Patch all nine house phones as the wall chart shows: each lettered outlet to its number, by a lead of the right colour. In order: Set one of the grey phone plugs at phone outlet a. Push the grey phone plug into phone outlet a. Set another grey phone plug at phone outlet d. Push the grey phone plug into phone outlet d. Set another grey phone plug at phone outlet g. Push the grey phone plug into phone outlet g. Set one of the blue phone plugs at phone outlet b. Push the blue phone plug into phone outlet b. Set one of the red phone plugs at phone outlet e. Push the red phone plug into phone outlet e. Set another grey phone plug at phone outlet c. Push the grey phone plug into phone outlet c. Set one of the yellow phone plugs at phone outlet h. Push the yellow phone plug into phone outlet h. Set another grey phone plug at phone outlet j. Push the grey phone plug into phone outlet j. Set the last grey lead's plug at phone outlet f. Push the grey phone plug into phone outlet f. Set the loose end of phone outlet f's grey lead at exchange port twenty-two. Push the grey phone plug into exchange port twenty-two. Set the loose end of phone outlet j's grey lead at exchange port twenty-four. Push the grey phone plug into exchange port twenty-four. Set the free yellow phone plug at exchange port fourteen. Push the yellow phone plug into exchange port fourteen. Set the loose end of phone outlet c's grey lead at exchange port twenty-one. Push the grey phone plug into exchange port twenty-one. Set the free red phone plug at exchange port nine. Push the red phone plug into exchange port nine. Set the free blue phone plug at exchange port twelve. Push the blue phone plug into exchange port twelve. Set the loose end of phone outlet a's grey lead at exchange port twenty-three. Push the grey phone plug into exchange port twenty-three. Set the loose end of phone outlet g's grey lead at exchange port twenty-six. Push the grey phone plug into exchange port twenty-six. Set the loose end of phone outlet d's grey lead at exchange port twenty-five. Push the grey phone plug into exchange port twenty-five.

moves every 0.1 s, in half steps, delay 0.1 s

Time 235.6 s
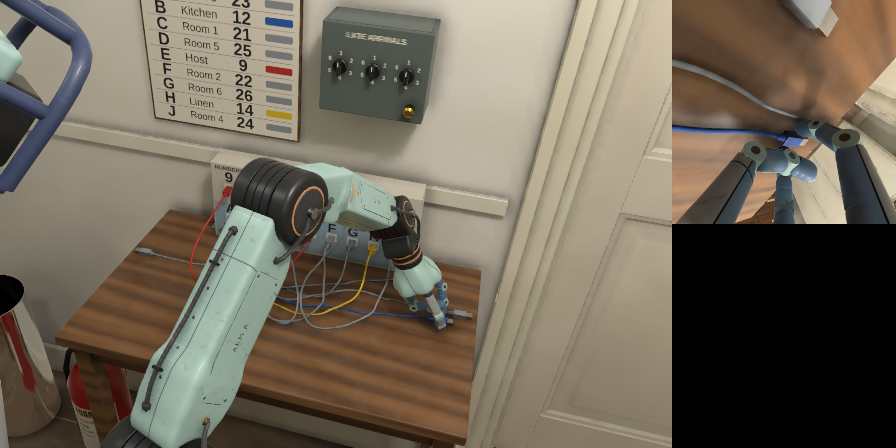C535 R562707471545589490587454481030t500526611i518511647m481511647e487608419

Ri487492492m514492493
Ri488492491
Ri487494491
Ri486498492m510495495
Ri487501494
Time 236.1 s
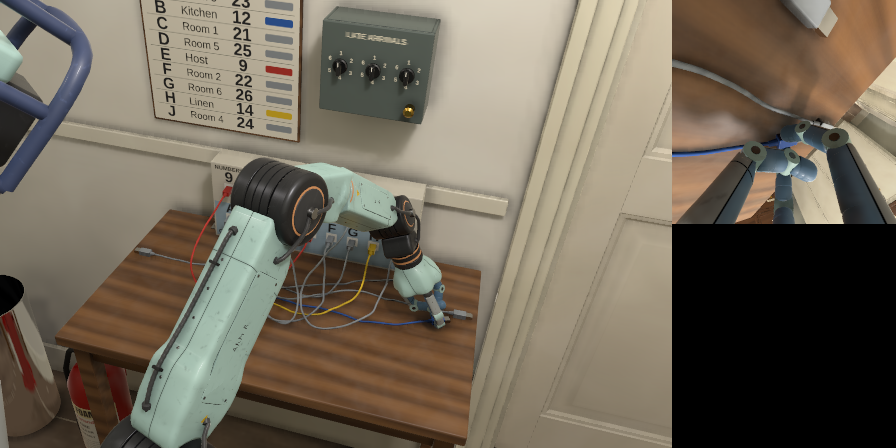C535 R563707471545589490587454481019t500526611i509499640m484508646e487608419

Ri489503495m510495495
Rt500500499m510494495
Rt500500497
Ri489504496m510493495
hold
Rt500500499i507504502m494504500
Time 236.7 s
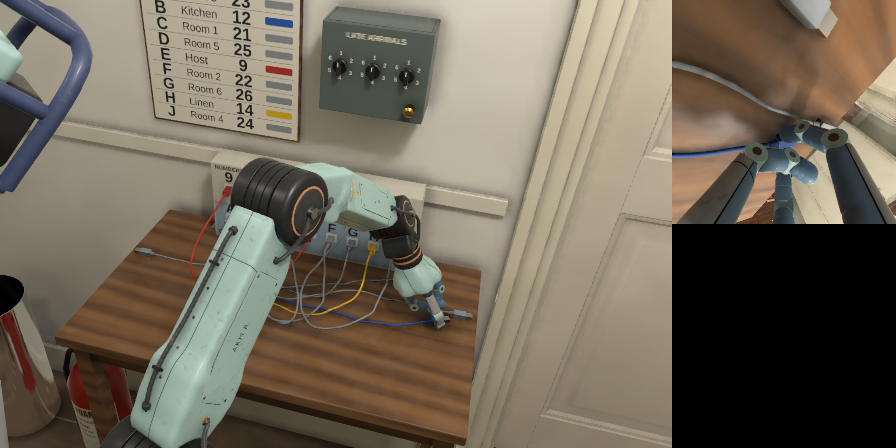C535 R562707472545589490587454481019t500526609i509499640m484508646e487608419

Ri507503500m494504499
Ri507502499m494504498
Rt500500501i507504499m494504500
Rt500500502i510510504m497502501
Rt500500502i507509505m499501502
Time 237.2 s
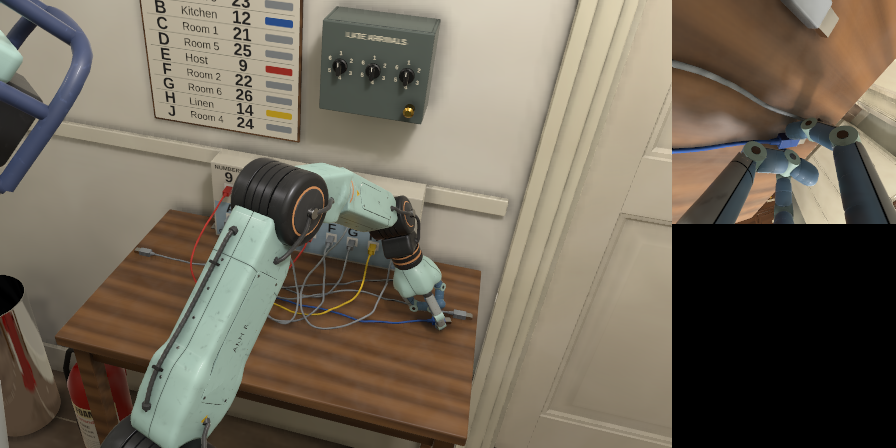C535 R562707471545589490587454481029t500526608i516503639m477512644e487608419

Rt500500503i503506504m501500502
Rt500500502i501503503
hold
Ri500501502
Ri500501501
